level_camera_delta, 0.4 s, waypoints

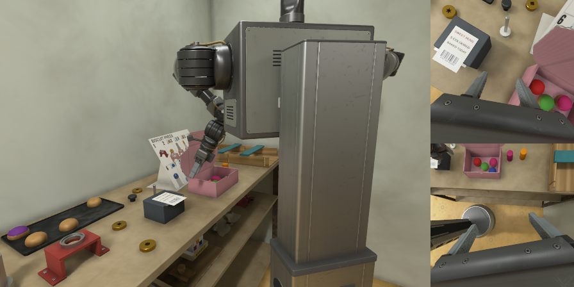R 391 72 1089, -41 91 10, 24 0 97, 110. L -100 302 940, -47 88 6, 21 5 98, 62. Base. Camera 440, -1 18 98, 100 3 0

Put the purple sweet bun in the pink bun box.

R499500500500500500500 L398492459501476504503
